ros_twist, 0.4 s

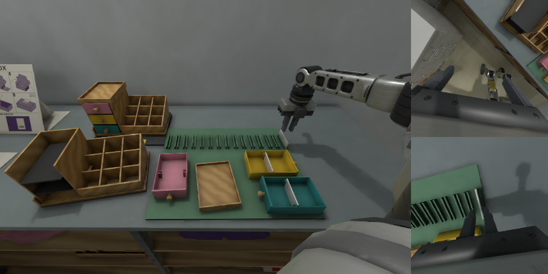R 411 -589 927, 0 0 -100, -49 -87 0, 19. L 401 340 1159, 0 0 -100, 0 -100 0, 110. Base. Head -30 41. Camera 113 -42 1342, 65 -37 -66, -49 -87 0

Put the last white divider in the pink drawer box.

right_twist: {linear: {x: -0.002, y: 0.000, z: -0.040}, angular: {x: 0.00, y: 0.00, z: 0.00}}
right_gripper: {position: 0.019}
left_twist: {linear: {x: 0.000, y: 0.000, z: 0.000}, angular: {x: 0.00, y: 0.00, z: 0.00}}
left_gripper: {position: 0.110}
cmd_vel: {linear: {x: 0.000, y: 0.000}, angular: {z: 0.000}}
head: {pan: 0.00, tilt: 0.00}
